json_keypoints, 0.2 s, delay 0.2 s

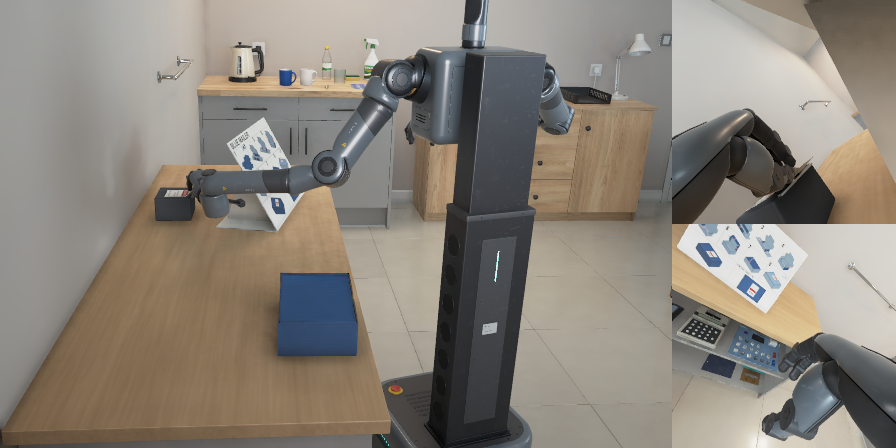R 518 -109 996, 1 1 -100, 54 84 1, 57, tips 17 10 124, 27 84 124, 6 84 124, -16 83 121. L 451 685 899, 83 10 -56, -55 -6 -83, 0, tips 17 -40 123, 24 -53 124, 6 -54 124, -13 -52 121. Base. Camera -1597 998 1519, 88 -33 -34, -34 -94 3
{"right": {"points": [516.6, -110.7, 1115.9, 496.6, -141.9, 995.4, 538.5, -76.7, 996.5], "thumb": [16.7, 9.6, 123.8], "index": [26.9, 83.6, 124.3], "middle": [5.6, 83.6, 124.3], "ring": [-15.8, 83.3, 121.3]}, "left": {"points": [351.6, 674.0, 965.4, 445.0, 684.8, 890.2, 456.1, 686.1, 906.8], "thumb": [16.6, -40.4, 122.5], "index": [24.0, -52.8, 124.4], "middle": [5.6, -54.5, 123.6], "ring": [-13.1, -52.5, 120.9]}, "base": [0.0, 0.0, 0.000]}

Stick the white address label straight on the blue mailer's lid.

{"right": {"points": [515.4, -110.9, 1116.6, 495.6, -142.1, 996.0, 537.4, -76.8, 997.2], "thumb": [16.6, 9.5, 123.8], "index": [26.8, 83.7, 124.3], "ring": [-15.8, 83.5, 121.3]}, "left": {"points": [314.3, 685.3, 1014.9, 405.4, 696.3, 936.9, 417.0, 697.5, 953.1], "thumb": [17.8, -45.5, 120.7], "index": [23.2, -48.4, 122.7], "middle": [5.6, -53.9, 123.4], "ring": [-13.2, -52.0, 120.7]}, "base": [-0.1, 0.0, 0.001]}
